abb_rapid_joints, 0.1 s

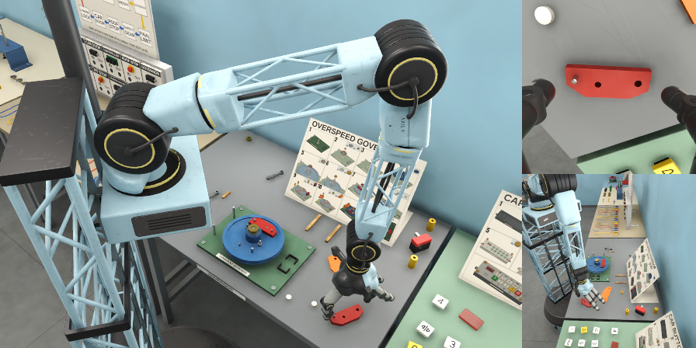R joints 14 69 1 117 8 -5 -33, 528 -113 54, 0 0 -100, 98 19 0, 107, tips 0 -66 176, 30 124 157, 0 64 178, -30 119 162. Torso joints 811. Base. Camera 132 -741 1151, 17 73 -66, 97 -22 0
MoveAbsJ [14.2,68.6,0.7,116.7,8.3,-5.4,-33.1], vmax, fine, tool0;
g_MoveTo 107.0;
Set_thumb [0.0,-66.2,175.7];
Set_index [30.3,124.3,157.4];
Set_middle [0.0,64.1,178.1];
Set_ring [-30.3,118.8,162.1];
Set_torso [811.3];
Set_base [0.0,0.0,0.0];

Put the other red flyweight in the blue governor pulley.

MoveAbsJ [14.2,69.4,0.7,116.1,8.3,-5.6,-33.0], vmax, fine, tool0;
g_MoveTo 107.5;
Set_thumb [0.0,-66.6,175.7];
Set_index [30.3,124.6,157.5];
Set_middle [0.0,64.5,178.0];
Set_ring [-30.3,124.4,156.5];
